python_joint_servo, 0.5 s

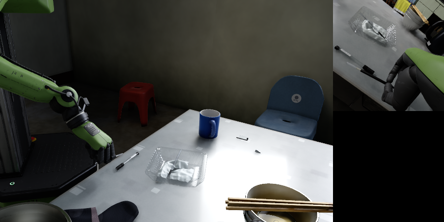R joints -36 46 97 -37 75, 283 -462 484, 3 2 -100, 78 -63 1, 0, tips 18 36 107, 19 52 108, 7 44 67, -10 41 60. Torso joints 508. Camera 298 -1217 973, 22 90 -39, 97 -22 3
arm.servo_j([-0.630, 0.803, 1.689, -0.649, 1.314])
arm.gripper.move(0.000)
arm.move_thumb(0.018, 0.036, 0.107)
arm.move_index(0.019, 0.052, 0.108)
arm.move_middle(0.007, 0.044, 0.067)
arm.move_ring(-0.010, 0.041, 0.060)
torso.move(0.508)

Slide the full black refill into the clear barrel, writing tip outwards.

arm.servo_j([-0.691, 0.900, 1.348, -0.160, 1.462])
arm.move_thumb(0.019, 0.040, 0.105)
arm.move_index(0.020, 0.048, 0.106)
arm.move_middle(0.007, 0.044, 0.066)
arm.move_ring(-0.010, 0.042, 0.058)
